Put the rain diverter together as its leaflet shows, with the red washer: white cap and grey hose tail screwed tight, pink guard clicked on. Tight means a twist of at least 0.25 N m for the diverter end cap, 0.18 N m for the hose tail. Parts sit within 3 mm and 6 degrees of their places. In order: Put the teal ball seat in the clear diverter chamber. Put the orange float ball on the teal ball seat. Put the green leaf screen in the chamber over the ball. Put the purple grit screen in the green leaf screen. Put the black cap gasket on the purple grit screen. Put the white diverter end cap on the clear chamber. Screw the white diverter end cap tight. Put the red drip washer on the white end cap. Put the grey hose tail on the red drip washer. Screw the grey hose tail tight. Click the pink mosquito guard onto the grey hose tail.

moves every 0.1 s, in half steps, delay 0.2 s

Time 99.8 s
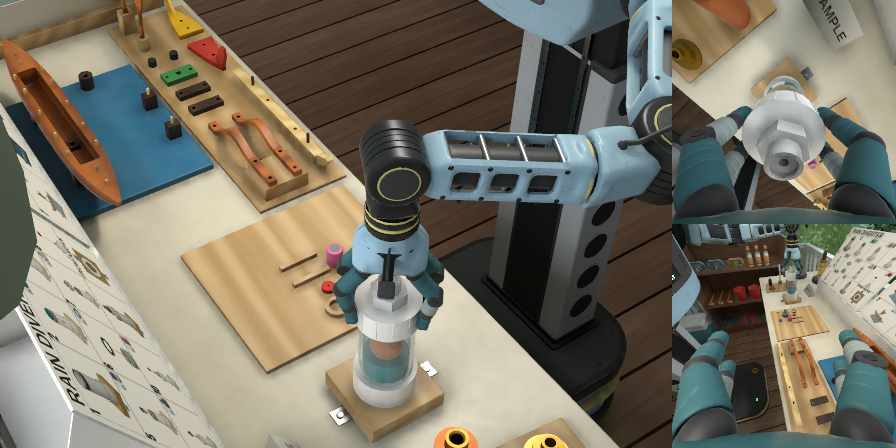C544 R466688611532541415406502465112t519434631i519566631m481566631r481434631e510699687 L513728450500600500401500511064t519540631i519460631m481460631r481540631e587682465

L503500497500634502500r500477496
L503500497500634502500i501524496
L502500498500634500500
L502500498500634500500
L502500498500634500500
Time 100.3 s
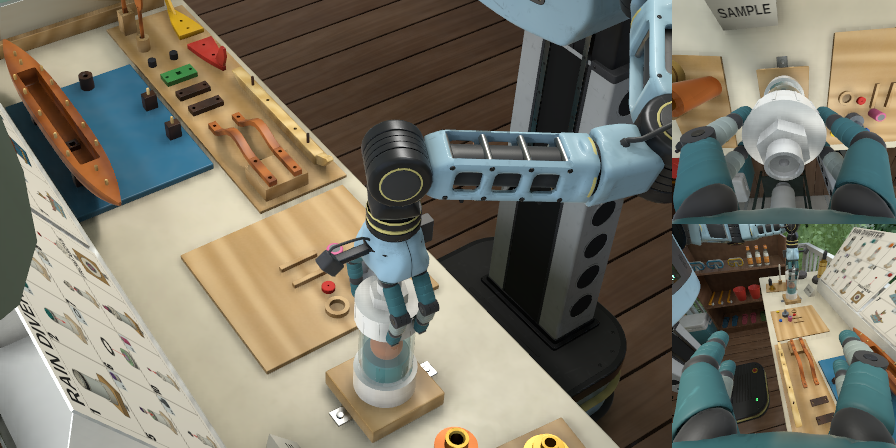C544 R466688610532541415406502465112t519434631i519566631m481566631r481434631e510699687 L513728450500600500461500592064t519540631i519460631m481461631r481540631e588680465

L502500500500634500500
L502500500500634500500
L502500500500634500500i501523497m501522497r501478497
L502500500500626500500
L502500500500590500500
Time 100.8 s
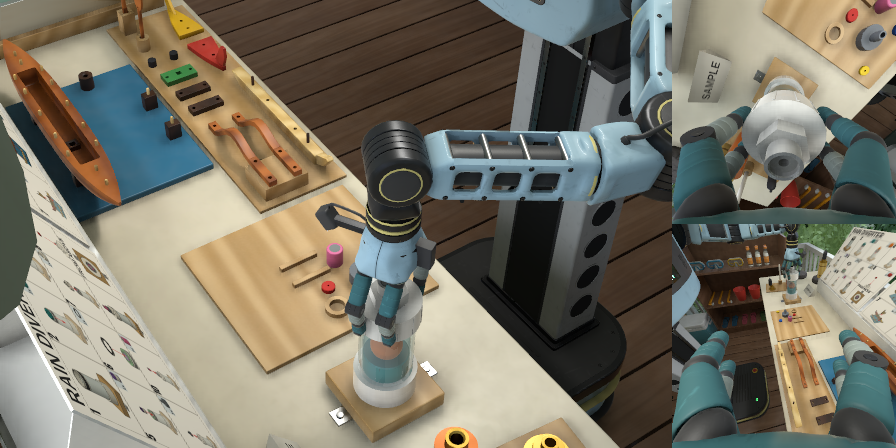C544 R466688610532541415406502465112t519434631i519566631m481566631r481434631e510699687 L513728450500600500554500584064t519540631i519460631m481461631r481540631e588679464

L502498500502550500500
hold
hold
hold
Lt499486499i501523497m501521497r501479497
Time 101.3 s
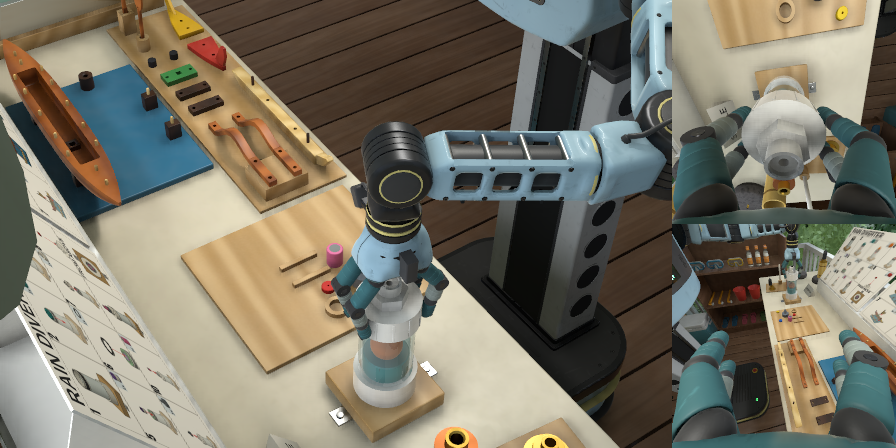C544 R466688610532541415406502466112t519434631i519566631m481566631r481434631e510699687 L513728450500600500592500540064t519540631i519460631m481461631r481540631e588679464

L502498502500498500500t500493500i501512499m501511499r501489499
L502498502500496500500t501500500i500501500m500501500r500500501
L502498502500492500500t500502500i500498500m500498500r500502500
L502500502500488500500t500504500i500496500m500496500r500504500
L502500502500462500500t499508500i500492500m500492500r500508500
L502500500500420500500i500492500m500492500
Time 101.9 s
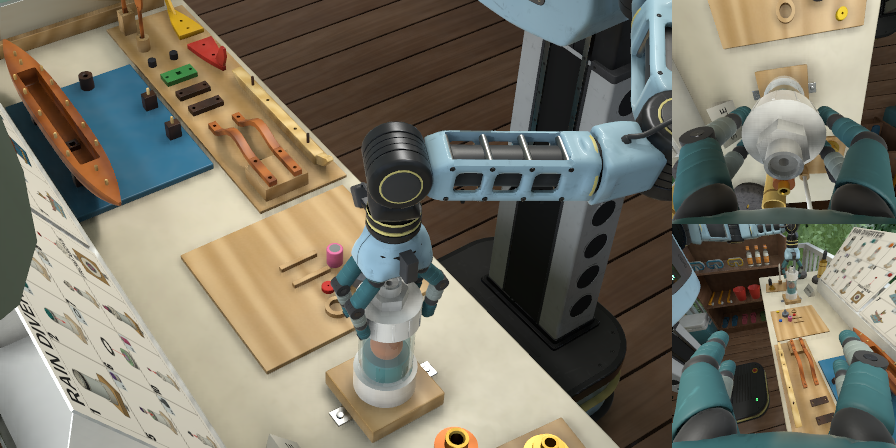C544 R466688610532541415406502466112t519434631i519566631m481566631r481434631e510699687 L513728450500600500591500541068t519542631i519458631m481459631r481541632e588679464

L502500500500386500500t500504500i500496500m500495500r500505500
L502500500500366500500
L502498502500358500500
L502498502500356500500t500499500
L502498502500354500500
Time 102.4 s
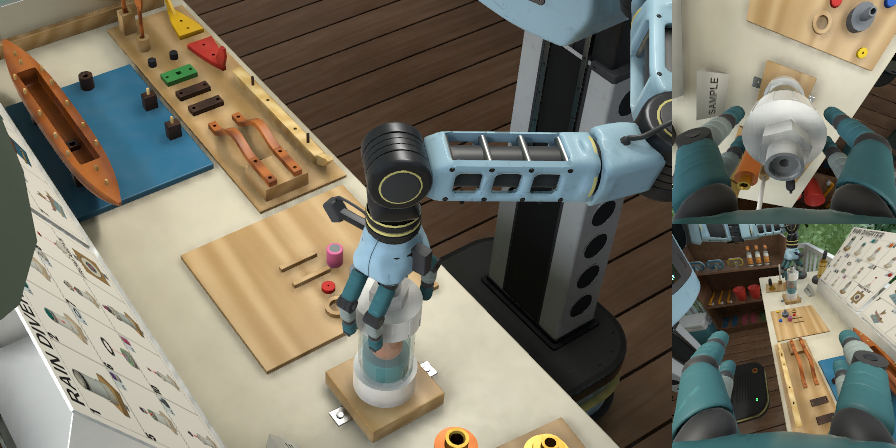C544 R466688610532541415406502466112t519434631i519566631m481566631r481434631e510699687 L513728450500600500563500578082t519549631i519451631m481451631r481549632e588680464

L502500500500354500500
L502500500498354500500
L502500500498356500500
L502498502498356500500
L502498502500356500500
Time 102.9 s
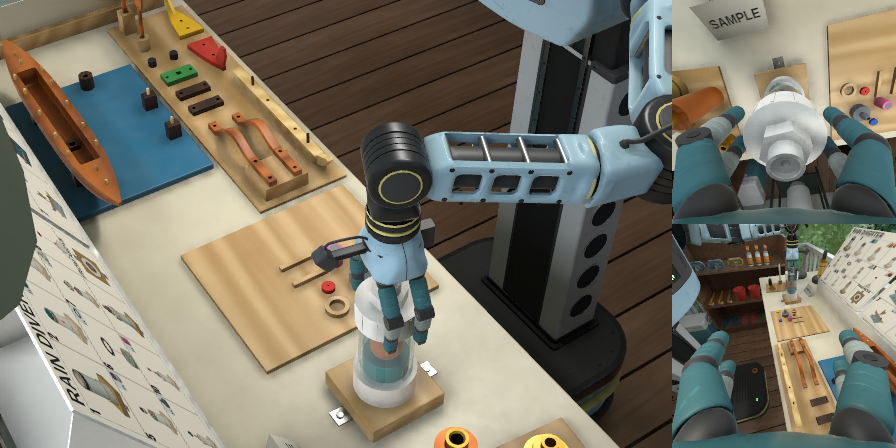C544 R466688610532541415406502466112t519434631i519566631m481566631r481434631e510699687 L513728450500600500455500589082t519548631i519451631m481451631r481549632e588681465

L502498502500354500500
L502500502500354500500
L502498500500380500500
L502500500500424500500
hold
